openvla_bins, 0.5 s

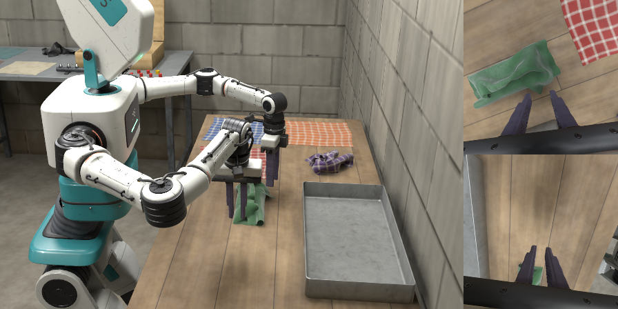R 15 157 1493, 2 83 56, -99 -4 10, 20. L 131 80 1795, 0 91 41, 33 -39 86, 43. Base. Camera 876, 0 -91 -41

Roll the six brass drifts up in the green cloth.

128 128 128 128 128 128 40 127 148 134 128 88 110 85 128 128 128
